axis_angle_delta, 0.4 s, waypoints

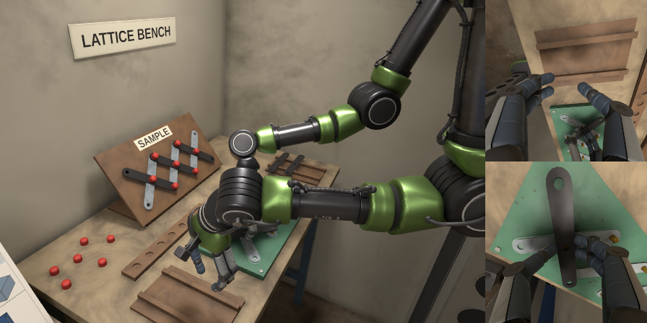R 404 78 33, 2 -2 -100, 70 -71 3, 24, tips 0 -21 145, 12 20 146, -12 20 146. L 374 304 95, -1 0 -100, 98 -21 -1, 35, tips 0 26 145, 12 -26 147, -12 -26 146. Base. Camera 119 702 613, 39 -79 -47, -88 -46 5

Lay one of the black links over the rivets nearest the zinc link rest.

right position: 0.0 0.0 -1.1; rotation: -0.71 0.71 0.02 0.7; gripper: 0.9; thumb: 0.0 0.7 -0.2; index: 0.0 -0.7 -0.2; middle: 0.0 -0.7 -0.2
left position: 0.0 0.0 0.0; gripper: 3.5; thumb: 0.0 0.0 0.0; index: 0.0 0.0 0.0; middle: 0.0 0.0 0.0
base: 0.0 0.0 0.0
